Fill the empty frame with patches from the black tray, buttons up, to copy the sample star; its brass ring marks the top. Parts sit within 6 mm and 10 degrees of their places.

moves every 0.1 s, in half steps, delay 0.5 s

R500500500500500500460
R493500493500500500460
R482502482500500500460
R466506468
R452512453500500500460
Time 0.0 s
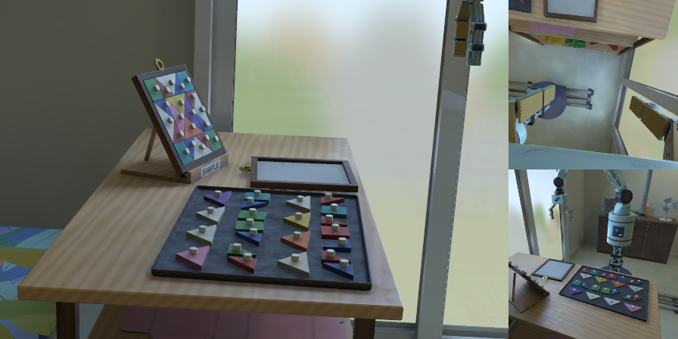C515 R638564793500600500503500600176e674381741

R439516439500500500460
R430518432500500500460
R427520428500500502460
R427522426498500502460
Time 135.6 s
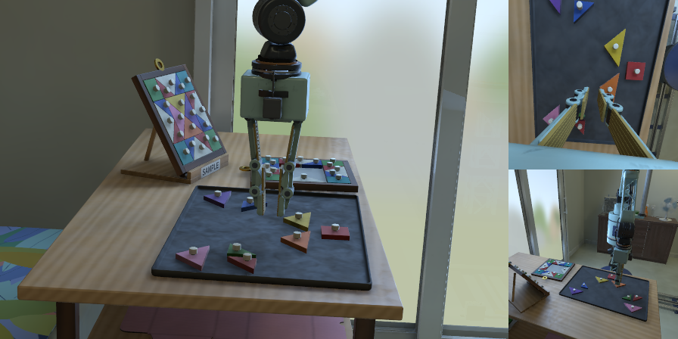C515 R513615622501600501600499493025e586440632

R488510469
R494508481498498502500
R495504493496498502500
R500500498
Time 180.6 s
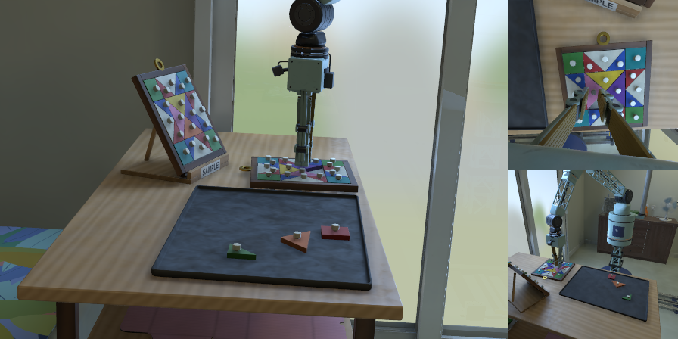C515 R535618747500600500520500598025e597437718

R494500394
R494500394
R494500394
R494500394
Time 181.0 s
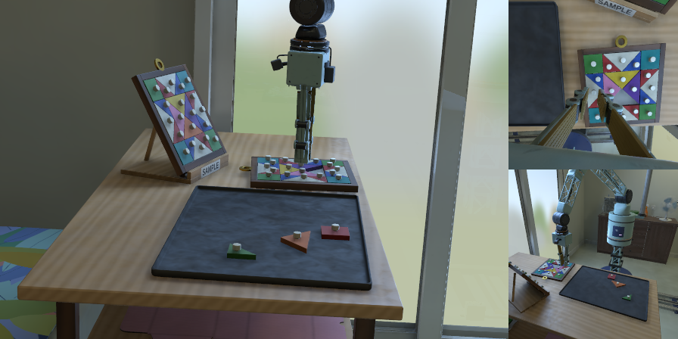C515 R534615730500600501520500598025e595432705

R494500394
R494500394
R494500394
R496500394
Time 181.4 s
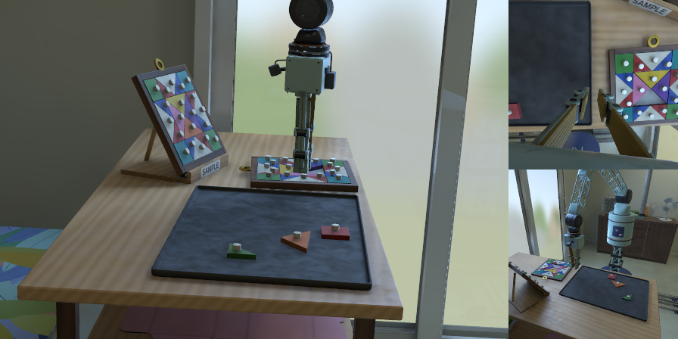C515 R533615707500600501520499598025e592430689

R494502394
R494500394
R494500394
R496500394
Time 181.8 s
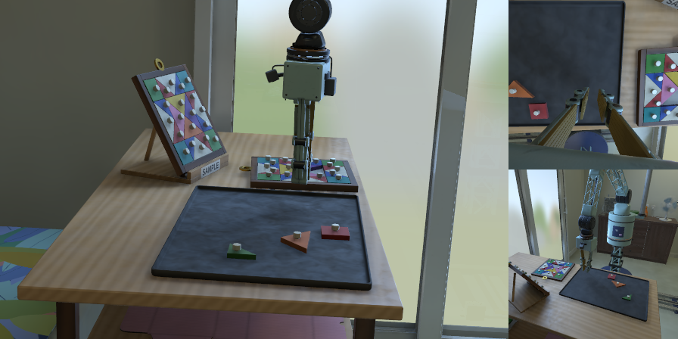C515 R531615684500600501520499598025e590429674

R494500396
R493504404
R494506412
R496508430
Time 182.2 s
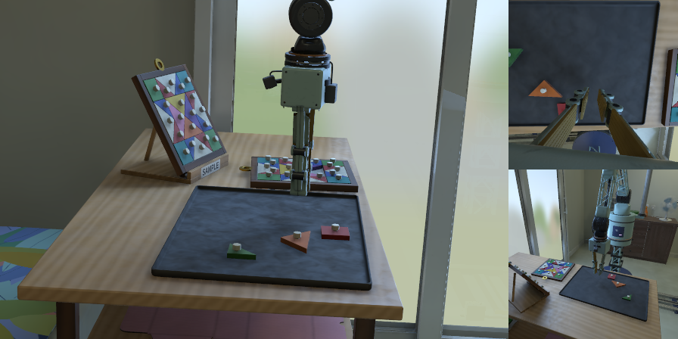C515 R530615661500600501520499598025e589429657

R498510448
R498510466
R498508480
hold
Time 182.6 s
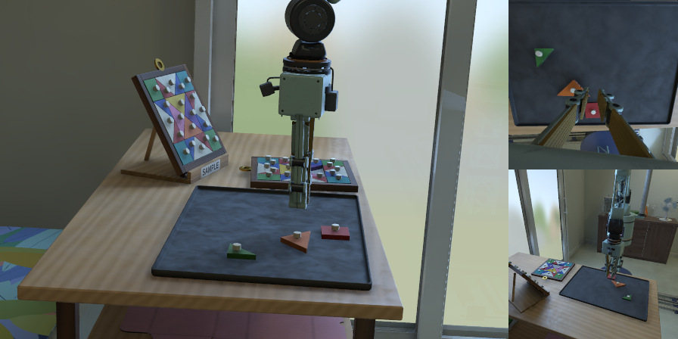C515 R529616639500600501520499598025e589430643

R500500498
hold
hold
R500516500
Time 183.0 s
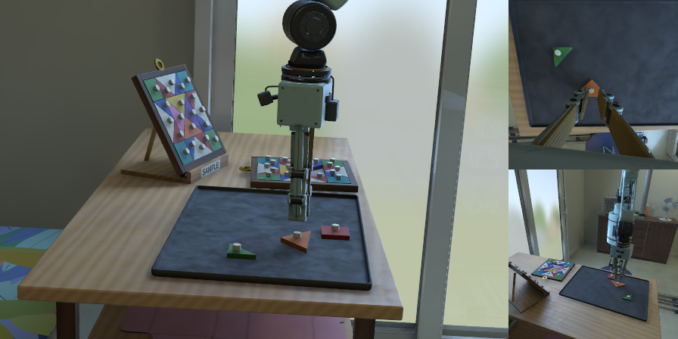C515 R528618629500600501520499598025e588432637

R500530500
R500538500
R500532502
R500522502
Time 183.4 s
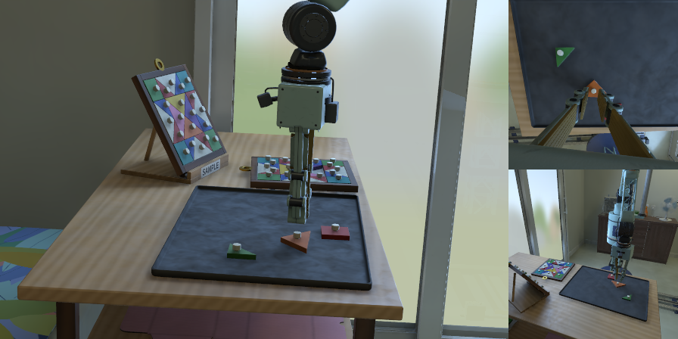C515 R528618628500600500520500598025e588432637

R500516500
hold
hold
hold
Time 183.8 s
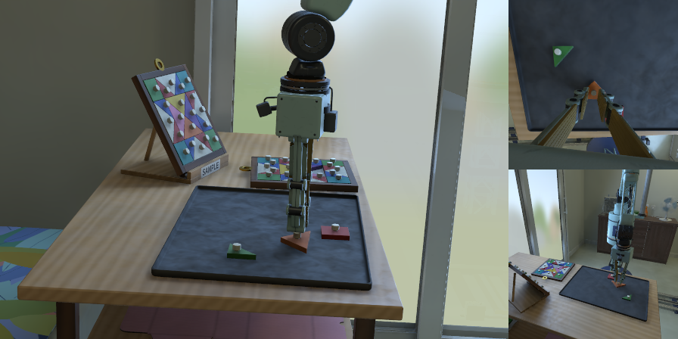C515 R528624628501600500520500598025e586438637

R500500500500500500485
hold
hold
hold
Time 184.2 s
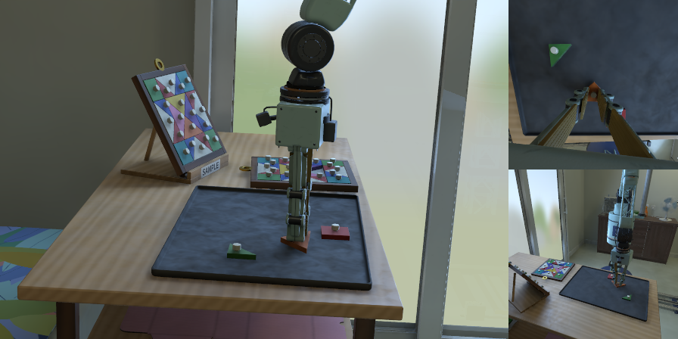C515 R528627628500600500520500598025e585439637

hold
hold
R500500500500500500495
hold
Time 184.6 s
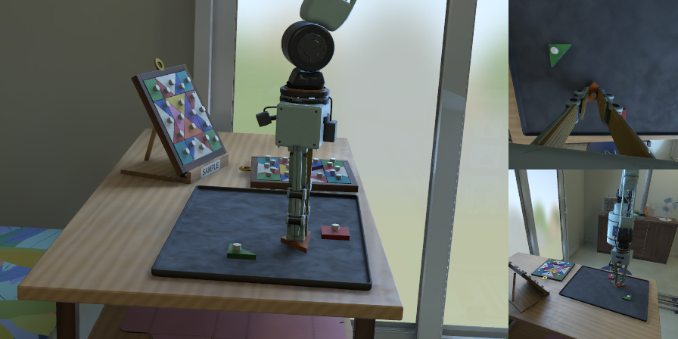C515 R528627628500600500520500598015e585439637

hold
R500478500
R500456502
R504448516
R504458532
R506470556500498498500
R509478576
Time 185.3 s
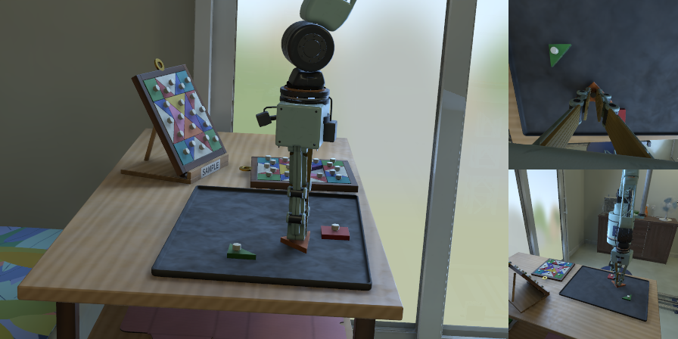C515 R528626628500600500520500598014e586438637

R510492591500498500500
R512498601
R512500605502498500500
R512500603502496500500
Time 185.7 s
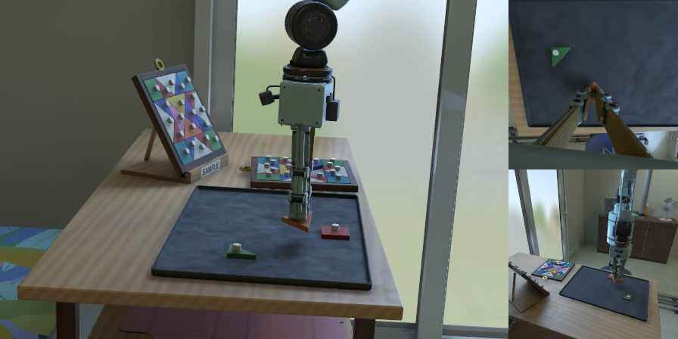C515 R529616635500600500519500598014e589430642

R512500603
R512500603502498498500
R512500603502498498500
R512500603504498500500
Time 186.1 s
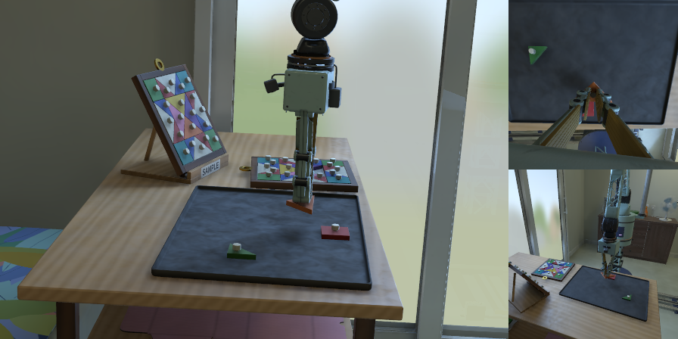C515 R531615656499600499518501598014e590427657

R512500603504498502500
R512498603502496500500
R512500603
R512500601502498500500
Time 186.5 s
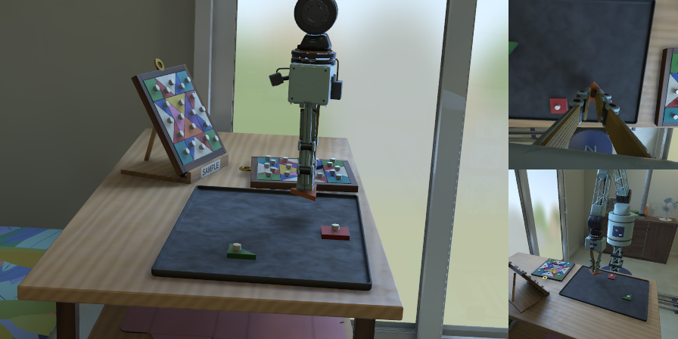C515 R534615678500600498516502599014e591427673

R512500603504498502500
R514500603504498500500
R512500603504498500500
R512502603502498500500
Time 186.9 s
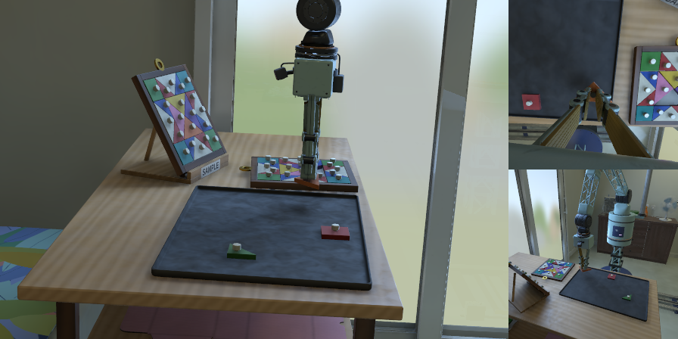C515 R537615701500600498513502599014e593427689

R512500603502496500500
R512502601
R511504593
R510508583504498502500
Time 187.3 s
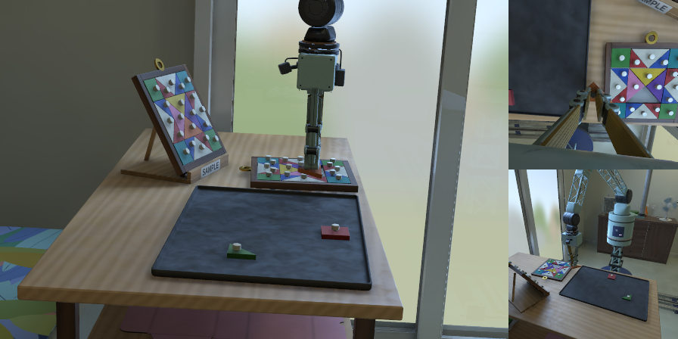C515 R539615723500600499512501599014e597429704

R508512568
R506516550
R504516534
R502512520502498500500
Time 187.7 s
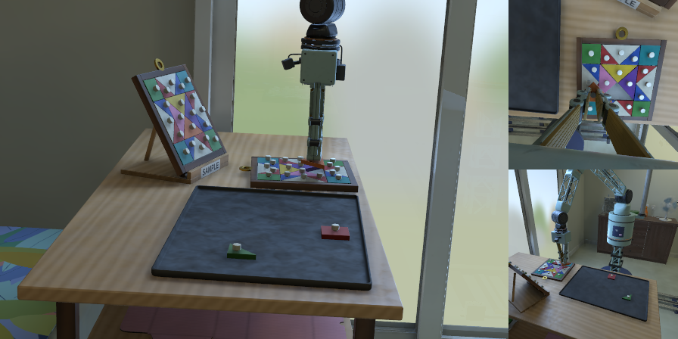C515 R542615744500600498510502600014e600432718

hold
hold
hold
R500510500
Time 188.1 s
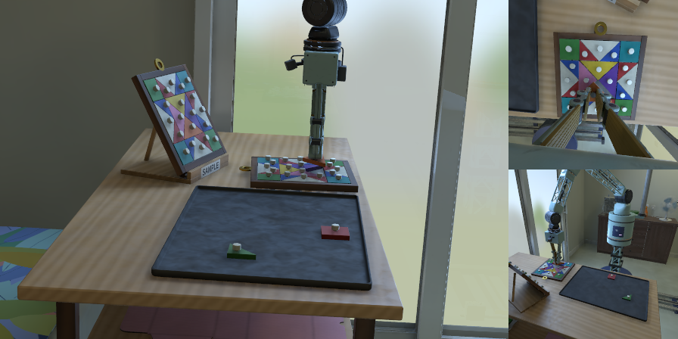C515 R543618756500600499509501600014e602436726

R500522502
R500528502
R502526500
R500518500
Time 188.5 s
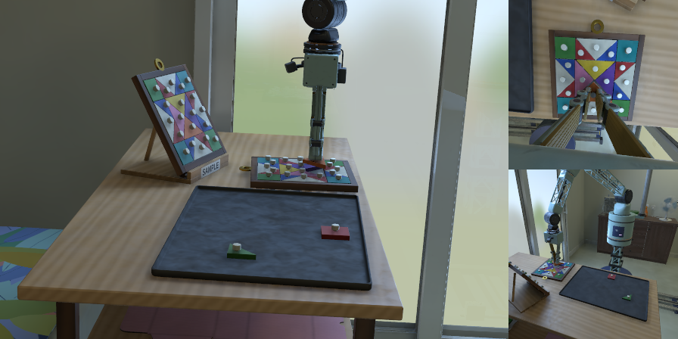C515 R543619757500600500508500600014e602436726

R500510502
R500504502
R500504500500500500511
hold
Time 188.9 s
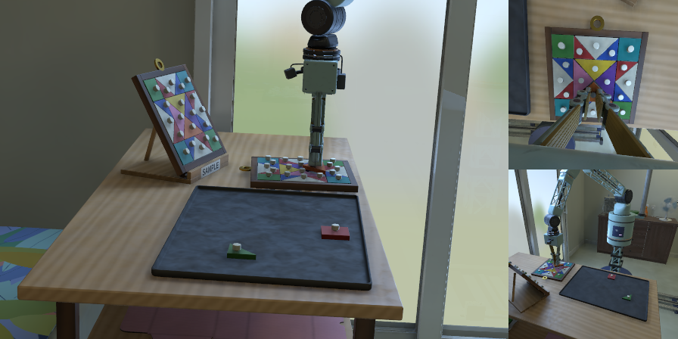C515 R543624757500600500508500600014e600440727

hold
hold
hold
hold
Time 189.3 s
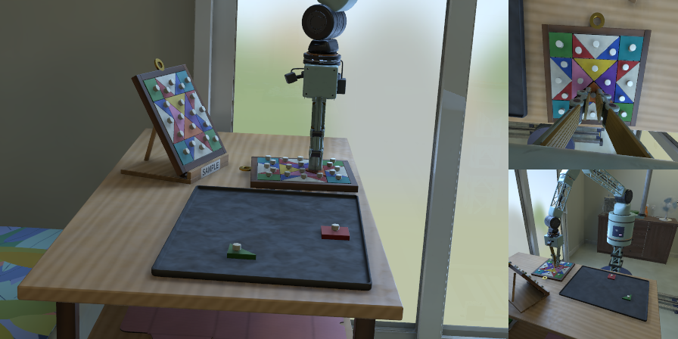C515 R543626758500600500508500600014e600442728

R500482500
R502462500500500500540
R504440500500500500540
R508430497500500500540
R513420492500500500540
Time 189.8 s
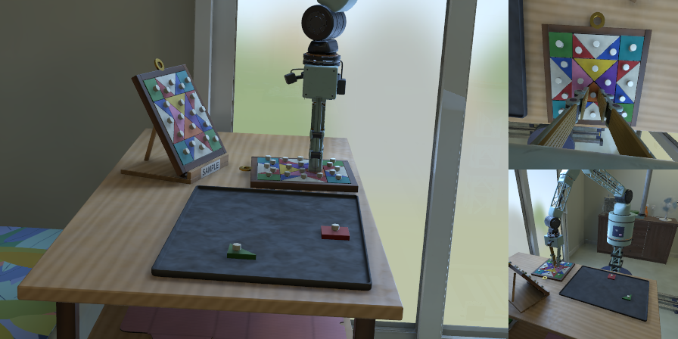C515 R543626758500600500508500600025e600442728

R519412490500500498540
R525410487500500498540
R526412485498500498540
R530422484498500498540
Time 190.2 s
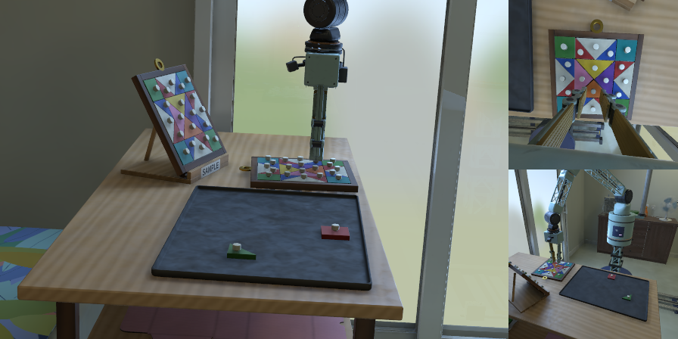C515 R544614757499600500508500600049e604432726

R529436487498500496540
R523452489498500496540
R517466492498500496540
R507484495500500496526
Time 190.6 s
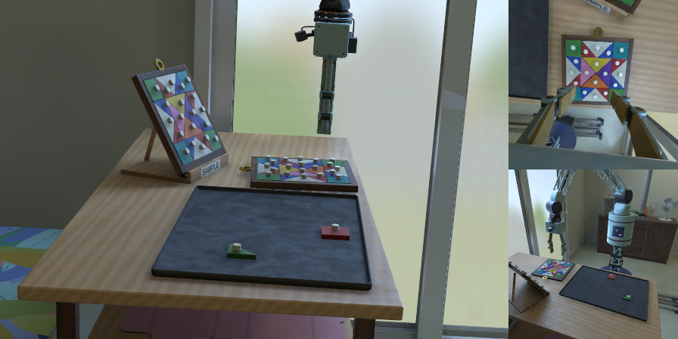C515 R549595755498600501508499600107e613416721

hold
R500500500
hold
hold
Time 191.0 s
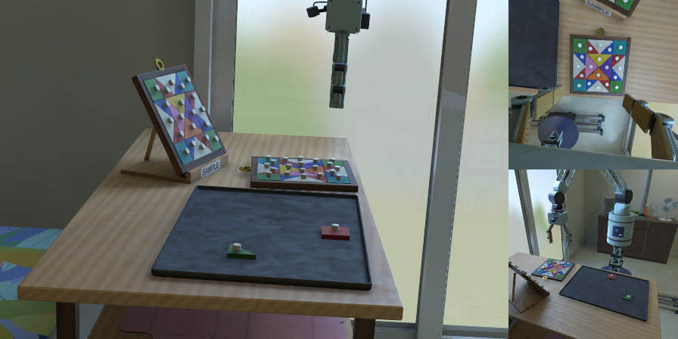C515 R554584752499600500508500600164e619406718

hold
hold
hold
hold
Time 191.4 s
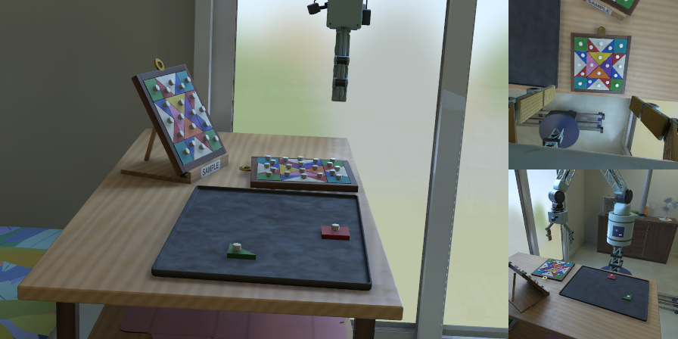C515 R555583752500600500508500600176e619406717

hold
hold
hold
hold
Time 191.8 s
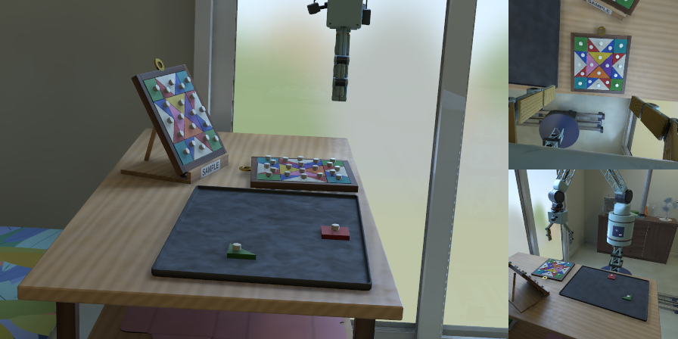C515 R555583752500600500508500600176e619406717

hold
hold
hold
hold
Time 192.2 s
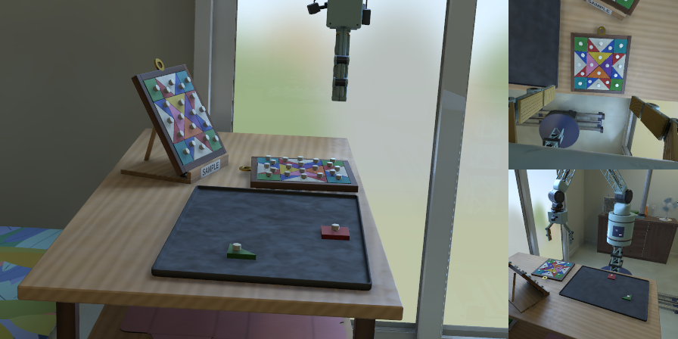C515 R555583752500600500508500600176e619406717

done
